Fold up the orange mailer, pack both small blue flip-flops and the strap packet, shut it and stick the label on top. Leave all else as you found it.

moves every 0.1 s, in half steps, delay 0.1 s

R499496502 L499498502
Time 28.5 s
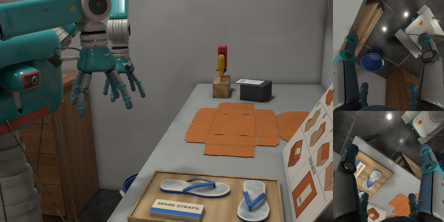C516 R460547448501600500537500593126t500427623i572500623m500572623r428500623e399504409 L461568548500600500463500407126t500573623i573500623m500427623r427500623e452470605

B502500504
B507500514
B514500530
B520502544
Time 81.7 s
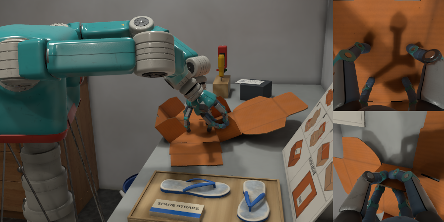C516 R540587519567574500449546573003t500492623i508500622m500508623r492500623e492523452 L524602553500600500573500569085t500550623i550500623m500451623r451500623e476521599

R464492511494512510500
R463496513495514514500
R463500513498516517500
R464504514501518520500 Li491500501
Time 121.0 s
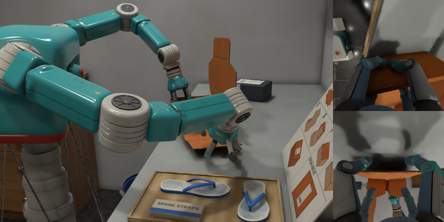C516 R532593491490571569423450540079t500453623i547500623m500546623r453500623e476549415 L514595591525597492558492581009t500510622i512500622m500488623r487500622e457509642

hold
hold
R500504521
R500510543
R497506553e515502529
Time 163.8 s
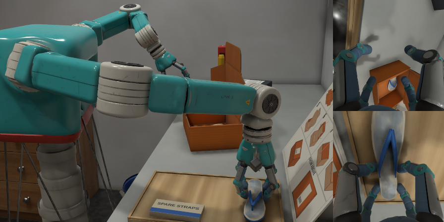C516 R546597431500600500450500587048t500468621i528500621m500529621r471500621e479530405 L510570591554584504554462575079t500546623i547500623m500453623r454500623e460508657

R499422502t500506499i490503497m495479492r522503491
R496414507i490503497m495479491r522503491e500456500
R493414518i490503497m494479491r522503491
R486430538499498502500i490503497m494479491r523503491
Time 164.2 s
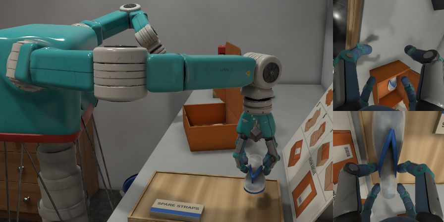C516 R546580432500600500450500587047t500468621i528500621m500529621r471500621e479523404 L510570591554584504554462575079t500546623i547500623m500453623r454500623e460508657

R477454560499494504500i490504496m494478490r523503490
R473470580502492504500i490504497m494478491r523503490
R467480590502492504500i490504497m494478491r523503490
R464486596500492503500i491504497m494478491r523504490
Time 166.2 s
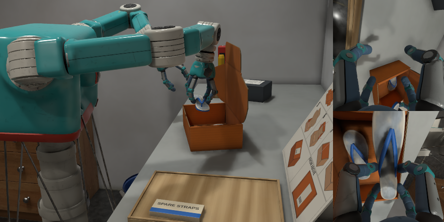C516 R522572535486599499426490566047t500468621i528500621m500529621r472500621e498520467 L510570591554584504554462575079t500546623i547500623m500453623r454500623e460508657

Rt499504499i494506498m491477490r523505490
Rt499504499i494506498m491477489r523505489
R498498499501500498500t499504499i494506498m491477489r523505489
Rt499504499i494506498m491477489r523505490
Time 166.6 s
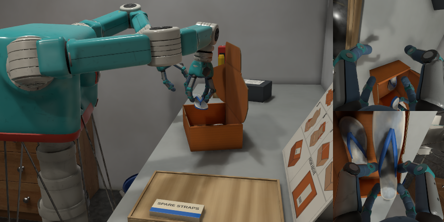C516 R522573540486599499426490566047t500468621i528500621m500529621r472500621e496521476 L510570591554584504554462575079t500546623i547500623m500453623r454500623e460508657

Rt499503499i495506498m491477490r522505490
R500502500t499503499i495506498m491478490r522506490
R507528501t499503499i495506499m491477490r523506490
R511558502t499503499i495506499m490477490r523506490
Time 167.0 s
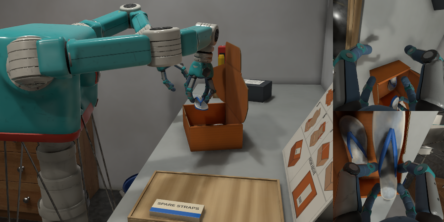C516 R522574540486599499426490566047t500468621i528500621m500529621r472500621e496521475 L510570591554584504554462575079t500546623i547500623m500453623r454500623e460508657

R510568501t499503499i496506499m490478490r522506490e496534510
R506566500t499503499i495507498m490478490r522506490e498532509
R501564498t499503499i496507498m490478490r522506490e498534509
R498562499t499503499i496507499m490478490r522506490
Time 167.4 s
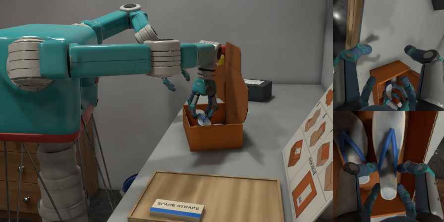C516 R524587540486599499426490566047t500468621i528500621m500529621r472500621e495528478 L510570591554584504554462575079t500546623i547500623m500453623r454500623e460508657

R500548500t499503499i496507499m490478490r522506490
R500536500t499503499i496507499m490478490r522506490
R498518499t499503499i495507499m490478490r522506490
Rt499503499i495507498m490478490r522506490
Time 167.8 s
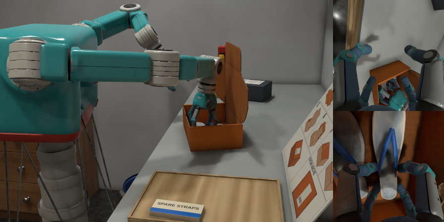C516 R525599540486599499426490566047t500468621i529500621m500529621r472500621e494535479 L510570592554584504554462575079t500546623i547500623m500453623r454500623e460508657

Rt499503499i495507498m490478490r522506490
Rt499503499i496507498m490478490r522507490
R499496502t499502499i497505499m495482493r517505493
Rt500501500i499502500m497494498r506502498
Rt500499500i501500500m500501500r499500500
Rt500498500i502500500m500502500r498500500
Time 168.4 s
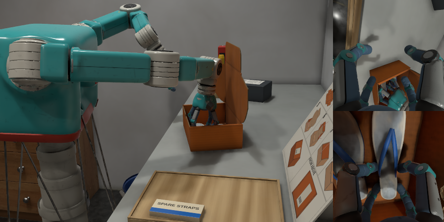C516 R525600540486599499426490566048t500468621i529500620m500529621r471500621e494535479 L510570591554584504554462575079t500546623i547500623m500453623r454500623e460508657

Rt500497500i503500500m500502500r498500500
Rt500496500i504500500m500502500r498500500
Rt500488501i513500501m500512501r487500501
Rt500486501i516500502m500515501r485500501
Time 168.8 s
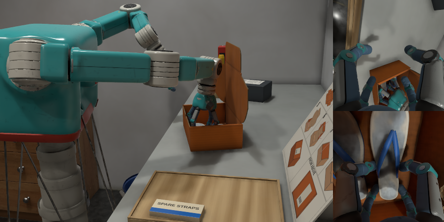C516 R525600540486599499426490566056t500464621i533500621m500534621r467500621e494535479 L510570591554584504554462575079t500546623i547500623m500453623r454500623e460508657

Rt500486501i516500502m500515501r484500501
Rt500497501i506500501m500506501r494500501
R498498499t500502501i500500501m500500501r499500501
Rr502500501
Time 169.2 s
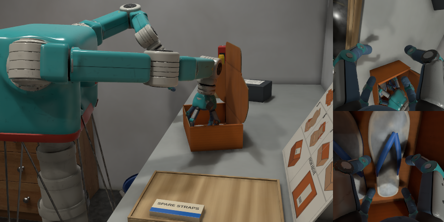C516 R524600540486599499426490566083t500451623i548500623m500548623r452500623e494535479 L510570591554584504554462575079t500546623i547500623m500453623r454500623e460508657

Ri498500500r502500500
hold
Rt500501500
hold
R500494500
R503476500t500501500
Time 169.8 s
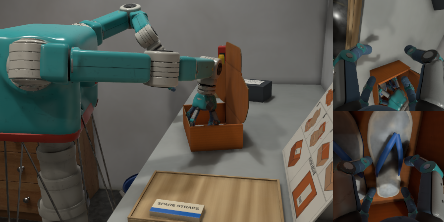C516 R525600540486599499426490566078t500454623i546500623m500546623r454500623e494535479 L510570591554584504554462575079t500546623i547500623m500453623r454500623e460508657

R503454500
R503434500
R502424501
R498420496
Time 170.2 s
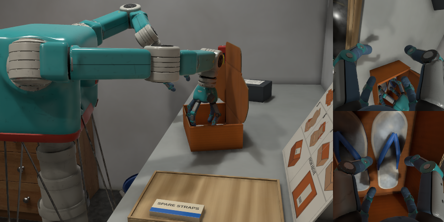C516 R525594540486599499426490566078t500454623i546500623m500546623r454500623e495531479 L510570591554584504554462575079t500546623i547500623m500453623r454500623e460508657

R495422488500498500500e506454478
R486440461500490500500e512462450
R477462435501482498500e517478419
R470478416501476498500e513486397
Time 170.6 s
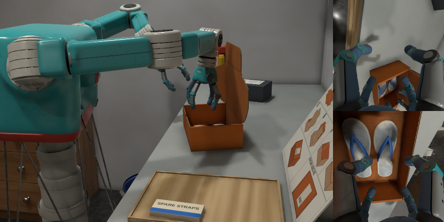C516 R524576536487599499423490563078t500455623i546500623m500546623r454500623e497522473 L510570592554584504554462575079t500546623i547500623m500453623r454500623e460508657

R466484405501474498500
R463486402501472498500
R465486400503472500500
R466486402502472501500
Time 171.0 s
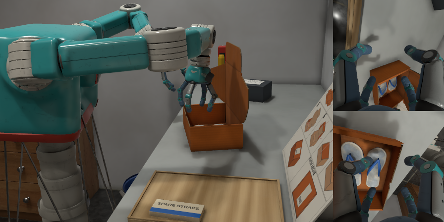C516 R519572519489599498414492550078t500455623i546500623m500546623r454500623e498519449 L510570592554584504554462575079t500546623i547500623m500453623r454500623e460508657

R466486402501472498500
R468488403501472498500e466490402
R471490403503472500500e459488406
R475492401501472498500
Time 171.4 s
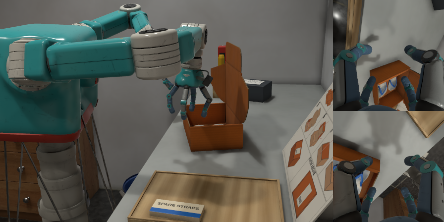C516 R512570497492600498405493530078t500455623i546500623m500546623r454500623e492518426 L510570591554584504554462575079t500546623i547500623m500453623r454500623e460508657

R476494400501472498500
R477496398501472498500
R480496401503470497500
R483498401503470497500
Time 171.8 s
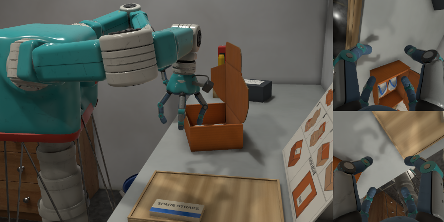C516 R507569472494600498400495506078t500455623i546500623m500546623r454500623e480517406 L510570591554584504554462575079t500546623i547500623m500453623r454500623e460508657

R486500397503472500500
R487504396503472500500
R489504397503470497500
R489504397503470497500
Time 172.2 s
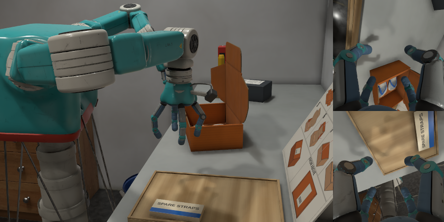C516 R504570449496600499401496484078t500455623i546500623m500546623r454500623e463515391 L510570591554584504554462575079t500546623i547500623m500453623r454500623e460508657

R490504399503470497500
R491504397503470497500
R491504404503472497500
R493502441501482496500
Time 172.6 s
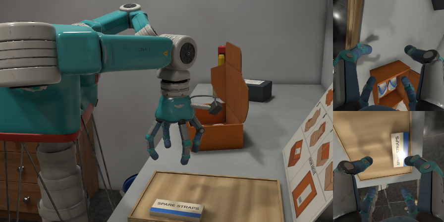C516 R502571426499600500408499462078t500455623i546500623m500546623r454500623e445510383 L510570591554584504554462575079t500546623i547500623m500453623r454500623e460508657

R496498480
hold
hold
R500524503t500496500i504500500m500504500r496500500
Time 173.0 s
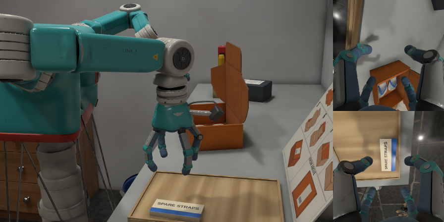C516 R501572419500600500411501455078t500455623i546500623m500546623r454500623e439508382 L510570592554584504554462575079t500546623i547500623m500453623r454500623e460508657

R502548504t500491500i509500500m500509500r491500500
R503558503e517516502
R502556501e519518503
R502554504500500500500e516520500
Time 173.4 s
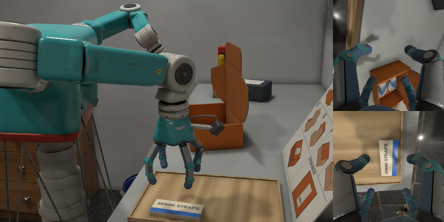C516 R502581419500600500411500455091t500448623i552500623m500552623r448500623e441511382 L510570591554584504554462575079t500546623i547500623m500453623r454500623e460508657

R500552503
R500544500
R498538499
R499534502
